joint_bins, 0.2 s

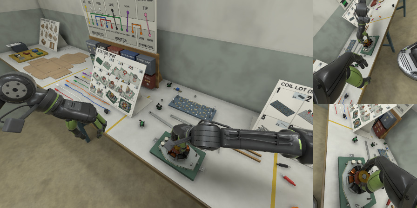R joints 77 37 -96 121 39 -68 71, 437 -48 872, 1 1 -100, 92 39 1, 35, tips 12 19 124, 25 68 125, 6 72 125, -10 43 56, -22 42 51. L joints 84 81 -75 123 111 -66 -30, 360 251 1005, -1 1 -100, -36 93 1, 33, tips 15 -23 124, 24 -70 125, 6 -71 125, -10 -40 66, -22 -39 59. Torso joints 405. Base. Head 6 41. Camera 106 11 1382, 75 7 -66, 10 -100 0

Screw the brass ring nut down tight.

132 136 125 124 142 155 92 104 124 116 130 129 135 129 128 136 130 128 128 128 128 128 128 128 128 128 128 128 128 128 87 128 128 128 128 128 128 128 128 128 128 128 128 128 128 128 128 128 128 128 128 128
